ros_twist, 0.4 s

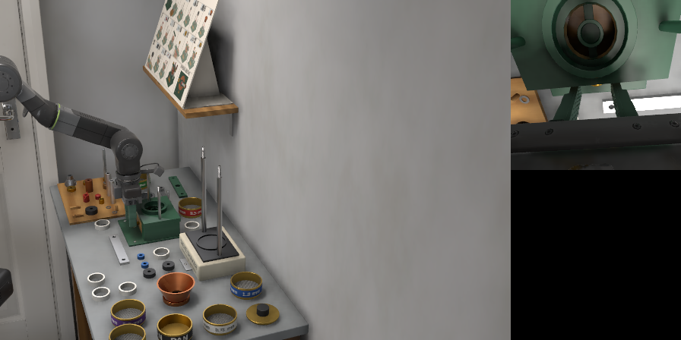R 299 -447 45, 0 0 -100, -83 -55 0, 39. Base. Camera -1303 -1129 989, 89 18 -42, 21 -98 2

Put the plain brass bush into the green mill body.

twist: {linear: {x: 0.104, y: 0.117, z: 0.125}, angular: {x: -0.01, y: 0.00, z: -0.62}}
gripper: {position: 0.039}
cmd_vel: {linear: {x: 0.000, y: 0.000}, angular: {z: 0.000}}
